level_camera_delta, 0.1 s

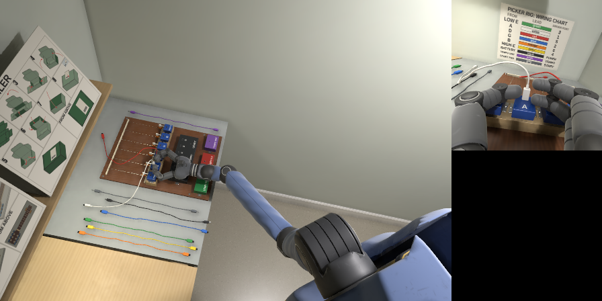R -161 1479 877, -98 7 18, 17 -15 97, 16, tips 0 -20 158, 15 19 160, -15 19 160. Base. Camera 1557, 10 83 55, 99 -12 0

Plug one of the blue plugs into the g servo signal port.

R515492497501500500501t500499500i500500500m500500500 B500500500
